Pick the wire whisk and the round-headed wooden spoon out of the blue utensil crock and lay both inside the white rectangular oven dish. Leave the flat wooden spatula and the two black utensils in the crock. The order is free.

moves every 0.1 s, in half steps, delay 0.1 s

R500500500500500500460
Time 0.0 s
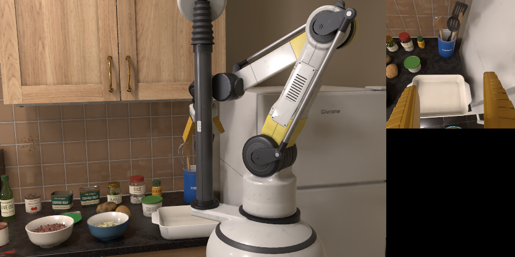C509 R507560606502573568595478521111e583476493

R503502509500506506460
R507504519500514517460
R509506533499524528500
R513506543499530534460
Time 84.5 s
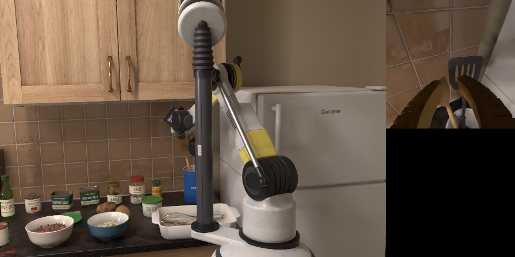C509 R490583719521550584597482486023e524507576

R474524478493520487500
R472524482495520486500
R472520491496520487500
R475518499496520487500
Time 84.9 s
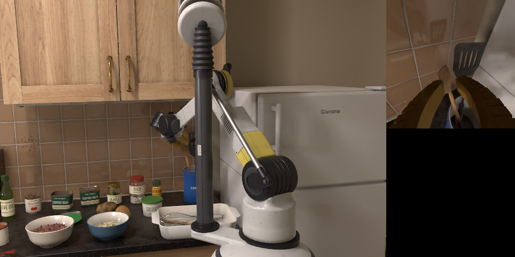C509 R484588714537551578593472475022e516513578

R477514505499520487500
R479510507500520486500
R483508508502520487500
R488506511505518487500
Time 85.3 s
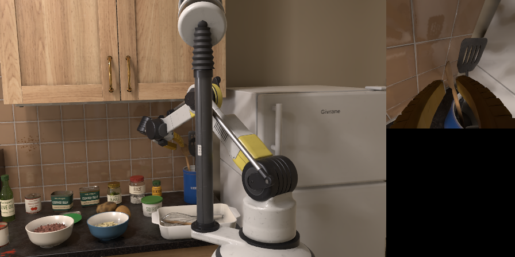C509 R479591715552548571585464462022e507524584

R494506511507516485500
R497506508507512485500
R501508507509510486500
R504506504509506489500
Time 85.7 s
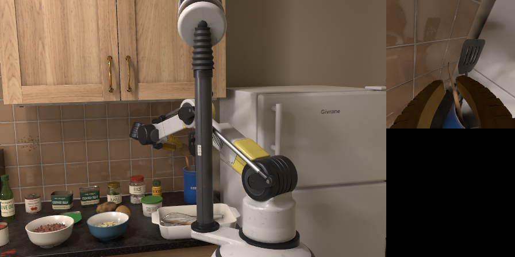C509 R478592717563539567577457452022e501537588

R503504503506504494500
hold
R500500500
hold
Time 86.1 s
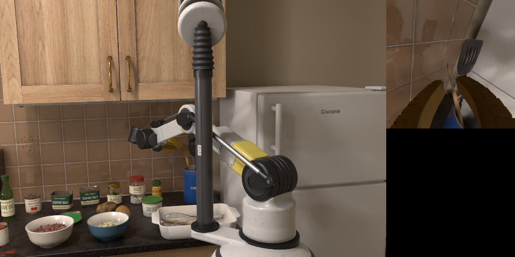C509 R479593718567534566574457448022e500542590

hold
R507504507
R514508514499498499500
R519510520
R519510520
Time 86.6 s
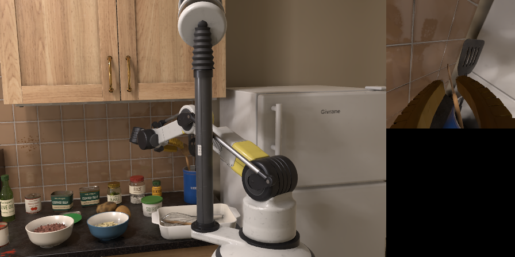C509 R480594720566534566574456449022e500542591

R517510517499500499500
R514508514
R508504509
R506502503
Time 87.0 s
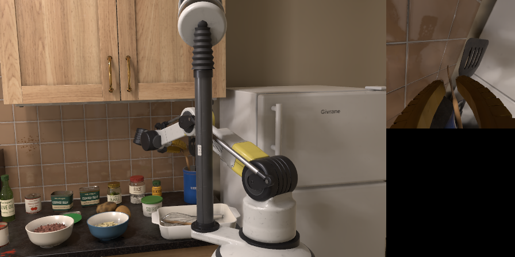C509 R484596723567534566574455449022e501545593

hold
R500500500
R500500500500500500477
hold
R500500500
hold
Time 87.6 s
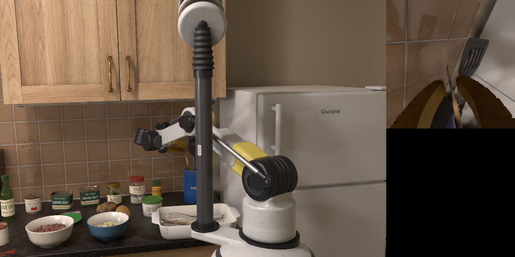C509 R484596723567534566574455450022e502545593

hold
hold
hold
hold
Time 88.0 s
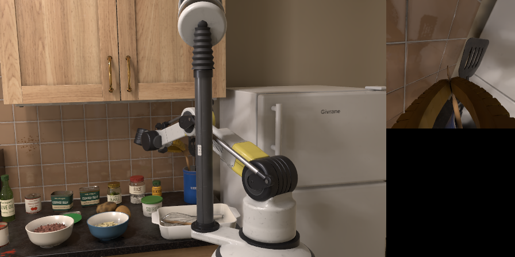C509 R484596723567534566574455450000e502545593

R497498497501498499500
R494496494503498500500
R493494490504498499500
R493494487506496500500
R492492486507496499500
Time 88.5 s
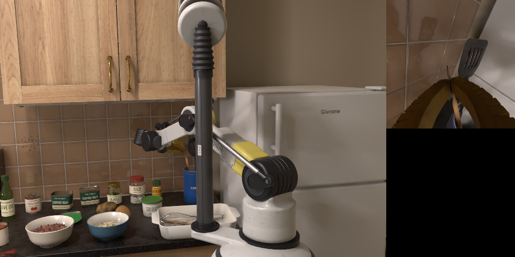C509 R483595722566532568574456450000e502542591

R491490484507496499500
R491490484507498502500
R492492483507498502500
R496490482508498500500
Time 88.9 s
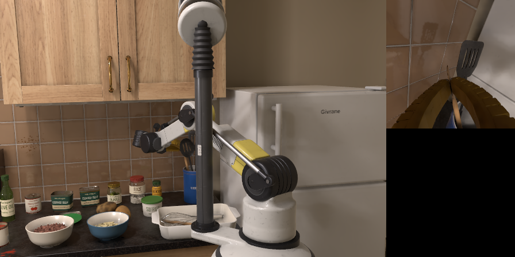C509 R481593719564529571575458450000e501538589

R498490483508500500500
R500492486508500503500
R502492487508502503500
R503492486508502503500
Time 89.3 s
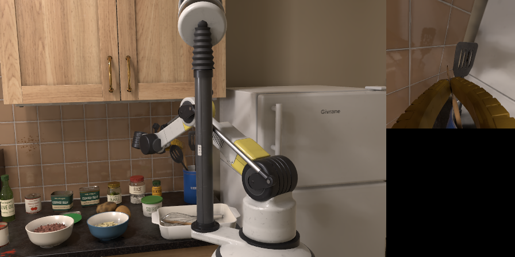C509 R481591716563526573576462448000e501535587

R502492487508502503500
R502494487507502502500
R502494490506502503500
hold
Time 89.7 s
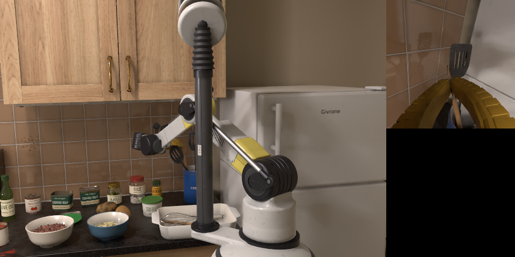C509 R481590713563523574577467445000e502532586

R501500499
hold
hold
hold
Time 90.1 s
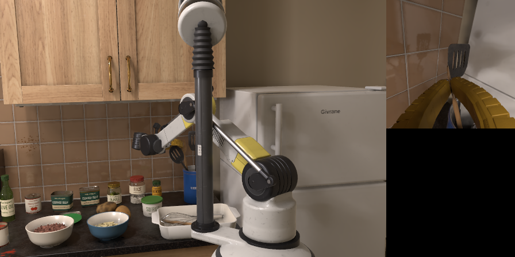C509 R482590712563522574577468444000e502532585

R501498501503500500500
R503496503503502503500
R504494504503504503500
R504494504501504504500
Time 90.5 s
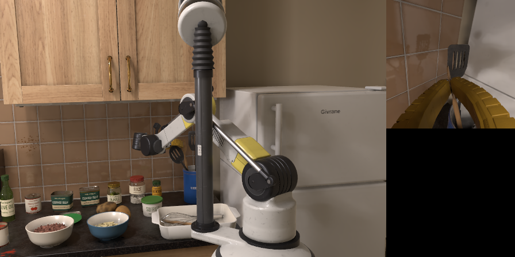C509 R482589713564522574577470443000e502532586

R506492506503506506500
R507492504504506504500
R507492504504506504500
R507492504506506506500
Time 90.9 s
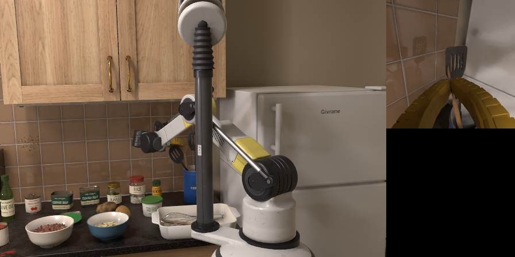C509 R483588714566523572575473440000e502533586

R508490503506506506500
R510490502506508503500
R508490500506508500500
R507492499506508500500
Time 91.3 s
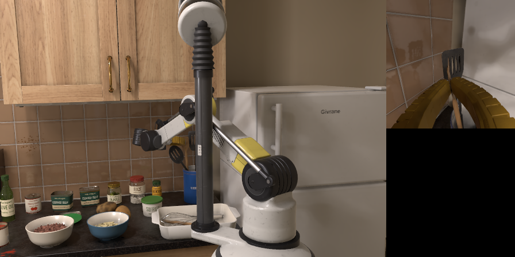C509 R485586714568523569573478435000e502534587

R506492497507508499500
R504492496506508497500
R502494496504508496500
R500496497504508496500
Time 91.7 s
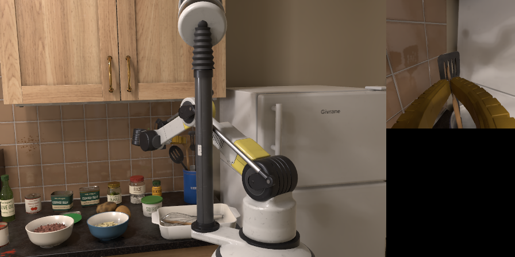C509 R486584714572519567569481430000e501536588

R497498500503508497500
R496498501503508497500
R494498503503508497500
R494500503504508496500
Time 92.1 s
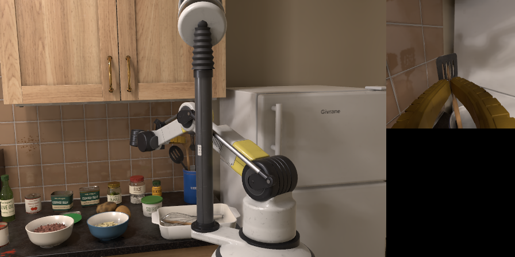C509 R486584714576516563565481426000e500540589

R493500501506506497500
R493500498507506496500
R494498497507506496500
R494500497507504496500
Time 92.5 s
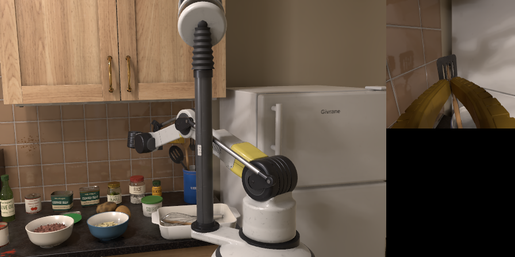C509 R484583714580512559560482422000e497548591

R493500496507504496500
R494500494507502496500
R497500494507502496500
R499500496
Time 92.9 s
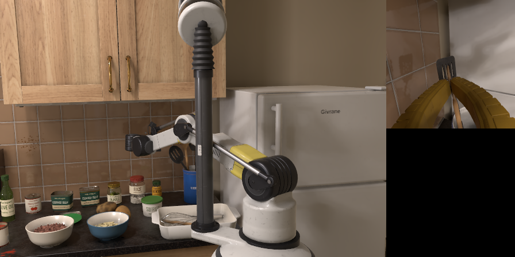C509 R483583713581507558558485420000e496551592

R500500497501502499500
hold
hold
hold
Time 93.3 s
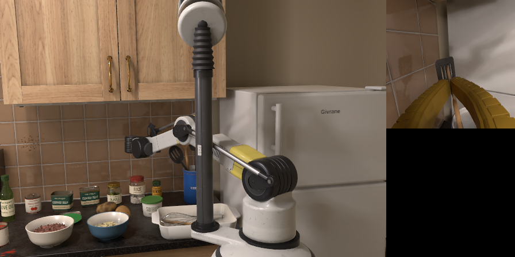C509 R483583712582505557557485419000e496552592

R499504501
R499510501
R500512503500502500500
R500512503
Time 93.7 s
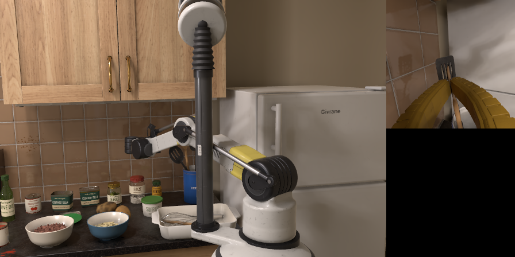C509 R483585712582505557557485419000e496553592

R499512501
R497514503
R497512503
R497510503499500499500
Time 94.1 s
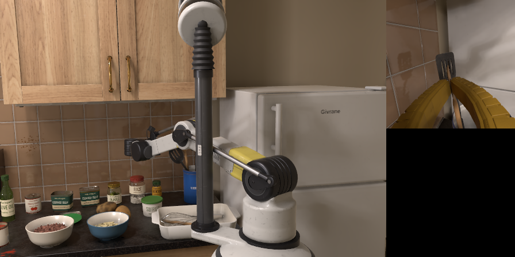C509 R482587713583505556556485419000e495557593

hold
hold
hold
R500502500
hold
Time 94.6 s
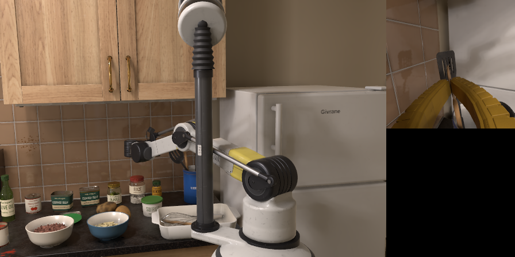C509 R482588713583505556556485419000e495558593

R500502500
hold
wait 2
R500504500
R500506500
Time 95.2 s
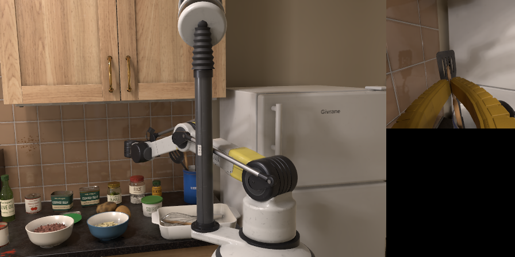C509 R482589713583505556556485419000e495559593

hold
hold
R501504501
R501502501
hold
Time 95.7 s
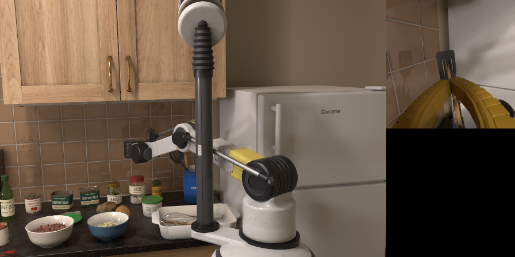C509 R482589713583504556556485419000e495559593

hold
R500502500500500500510
R500502500500500500509
hold
hold
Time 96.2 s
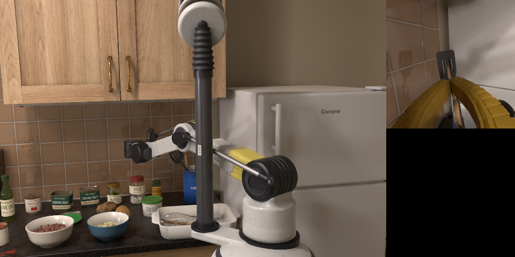C509 R482589713583505556556485419009e495559593

hold
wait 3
R494492497
R485482493499500501500
R473470487497496506500
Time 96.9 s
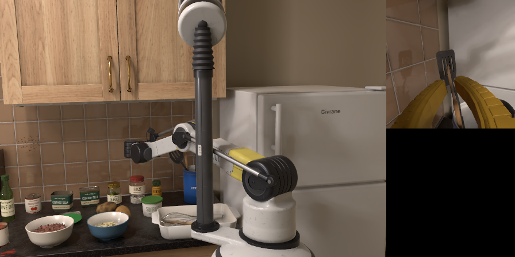C509 R481588713583505556556485419016e494558592

R467460482494492508500
R469458479490488512500
R475462480487484515500
R486472483487482515500
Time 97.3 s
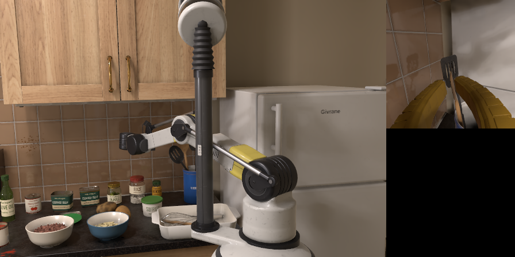C509 R476581710579512560561485422016e494549589

R495480483487480515500
R505488485487478512500
R513494482488478511500
R522498479488478511500
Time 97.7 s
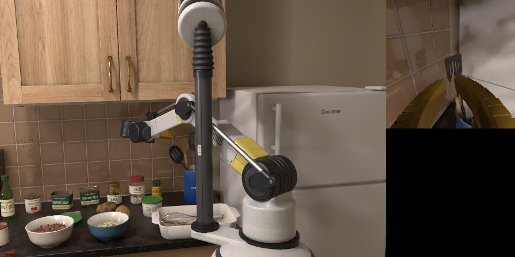C509 R474577706568525569573485433016e499530582

R525500479488476508500
R529498475489476505500
R529496472490476504500
R526496470490476504500
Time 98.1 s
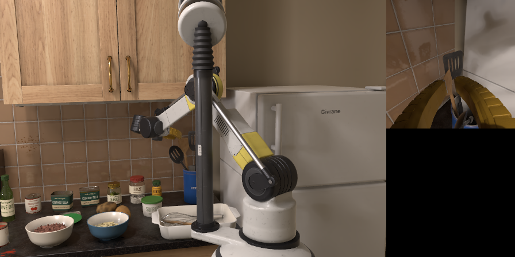C509 R479576701554534577584484448016e508514574

R524494464490474501500
R519496462490474498500
R515500464490476498500
R511508468492476497500
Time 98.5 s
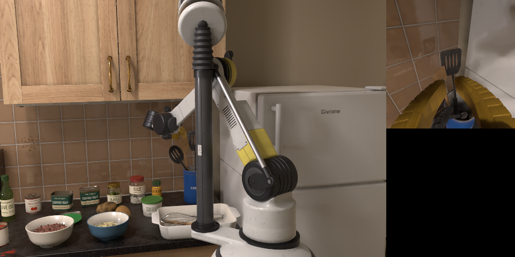C509 R484575694539540583592482465016e518502564

R509516469493474496500
R509526475494474494500
R510536479496474493500
R510544485497474491500
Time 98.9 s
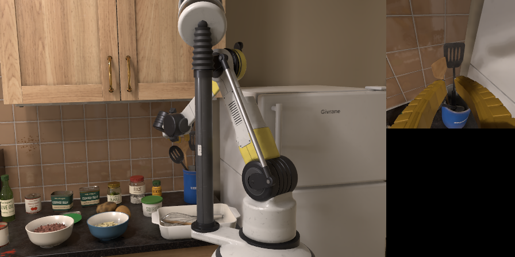C509 R486579687523543587596477486016e525496557

R510546485497474491500
R507546487499476490500
R506548489502476487500
R502548493505478487500
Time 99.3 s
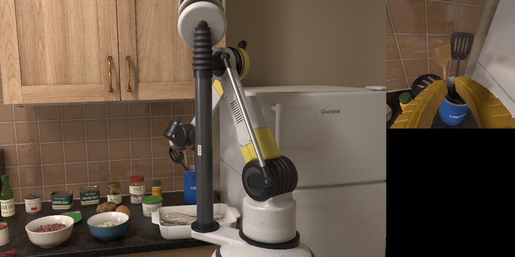C509 R488589684510542590595470503016e526496559

R497550497506480486500
R497554506510484485500
R494556514513488482500
R492552518513492485500
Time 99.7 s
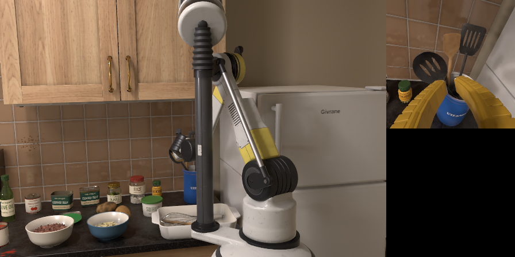C509 R488598684503536593591460512016e523500565

R492546518513496488500
R495534515510500490500
R494526511507502493500
R496514507
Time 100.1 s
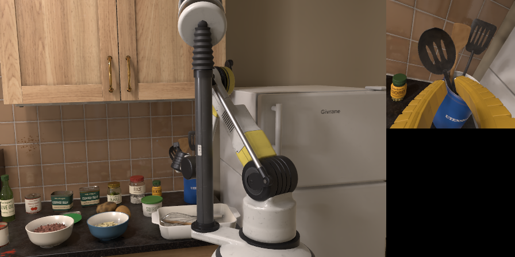C509 R487608688502526596586450511016e516511576

hold
hold
hold
R500502508499498499509
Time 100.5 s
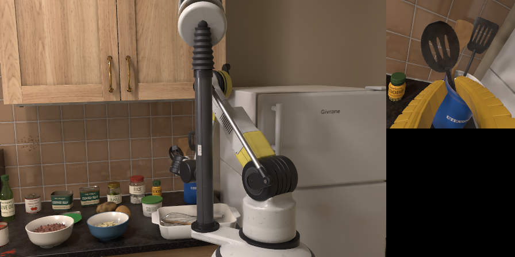C509 R486609688504525597586449510016e515513578

R500502517497496497500
R501504521497496497500
R499504523496496498500
R498504521
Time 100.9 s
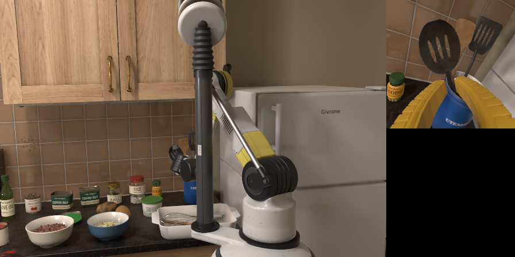C509 R486610691502526596585448512016e516513579

R501504521497498497500
R499504520
R499506520499498499500
R499506520
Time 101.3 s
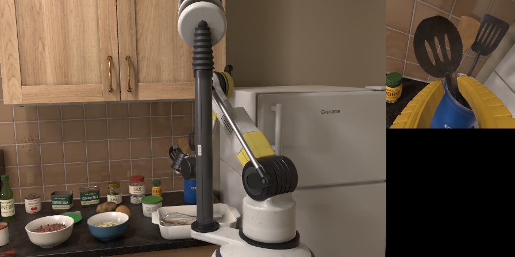C509 R486611696501528596584447515026e517514580

R498504518
R500502511
hold
hold
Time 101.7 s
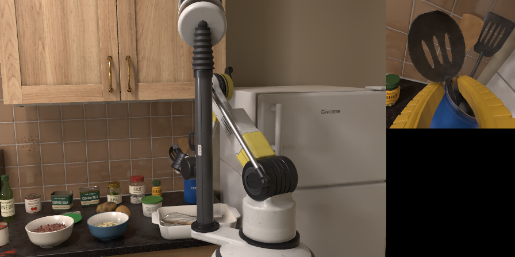C509 R486612699501529596583447515026e517516582

hold
R500502500500500500474
hold
R500500500
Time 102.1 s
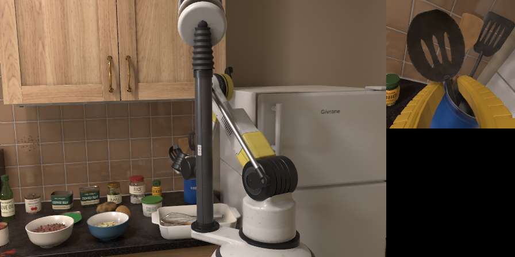C509 R486612699501528596583447515026e517516582

hold
hold
hold
hold
